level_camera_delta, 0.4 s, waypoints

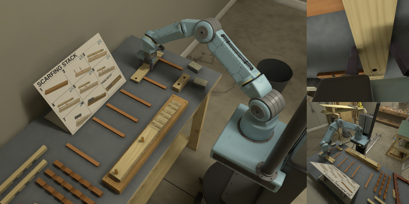R -15 1141 1192, -1 100 0, -86 -1 50, 54. Base. Camera 1167, 0 77 64, 100 0 0

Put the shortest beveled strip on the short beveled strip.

R499437480500500500487
